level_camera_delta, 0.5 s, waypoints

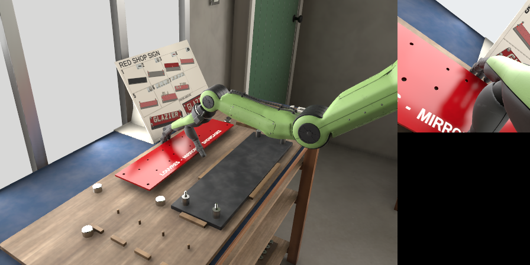R -47 554 968, 0 100 0, -84 0 55, 96, tips 15 -31 112, 21 123 113, 4 124 114, -12 124 110. Base. Camera 579, 0 45 89, 100 -1 0

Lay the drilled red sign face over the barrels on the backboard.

R500500499500500500500t500514508i500484509m500490506r500488508 B500500500
